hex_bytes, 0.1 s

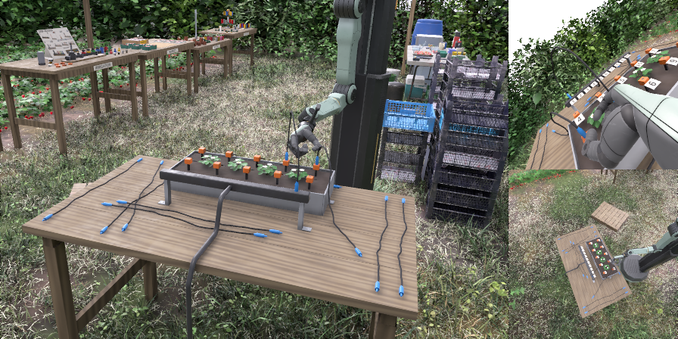R 241 588 1633, 43 37 -82, -90 4 -44, 10, tips 23 36 128, 24 77 130, 8 53 89, -13 49 79. Base. Camera 1507, 1 38 93, 100 -3 0

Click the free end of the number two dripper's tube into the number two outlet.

84F7F77EC80E7F37DAE8C800800800800800800800800800800800800800800800
